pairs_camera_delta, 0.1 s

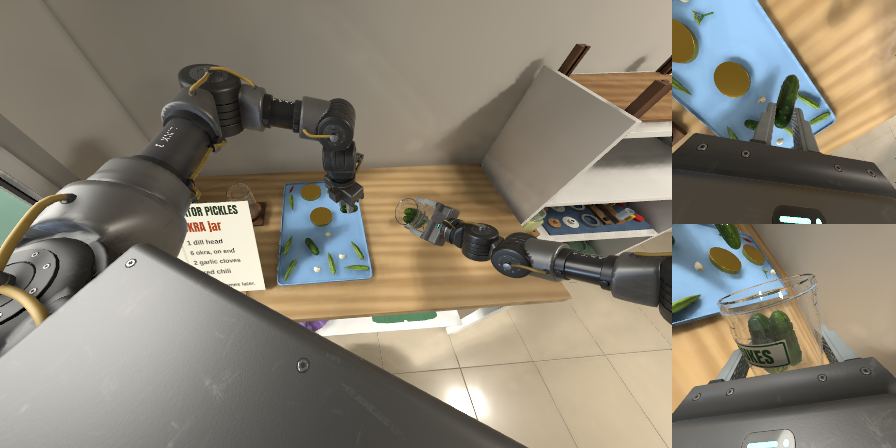R 253 -32 719, -48 -37 80, 36 -91 -20, 83. L 32 -56 704, 11 49 87, 69 59 -42, 24. Base. Head 26 53. Camera 720, 0 -59 -80

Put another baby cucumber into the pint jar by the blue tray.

R: position x=+1 y=+0 z=-1 rotation rx=+0.1 ry=+0.0 rz=+0.0 grip=-13 | L: position x=+47 y=-4 z=-50 rotation rx=-7.5 ry=+8.6 rz=+6.7 grip=-6 | base forward=+0 left=+0 turn_left=+0.0 | head pan=-0.1 tilt=+0.0
